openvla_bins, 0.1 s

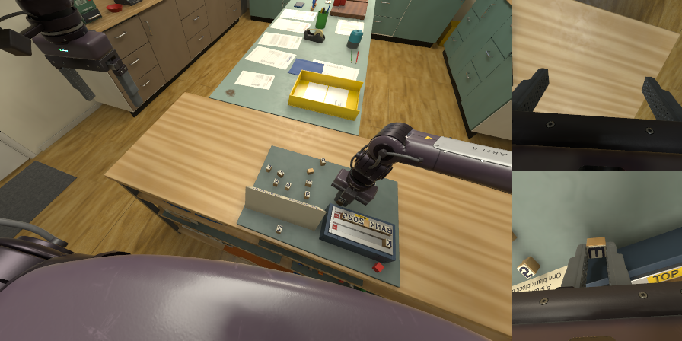R 291 101 652, 0 55 83, 79 51 -34, 21. L -320 -164 427, 0 56 83, -98 -16 11, 110. Base. Camera 661, 0 -55 -83

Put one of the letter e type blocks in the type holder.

132 128 112 129 139 145 27 128 128 128 128 128 128 255 128 128 128
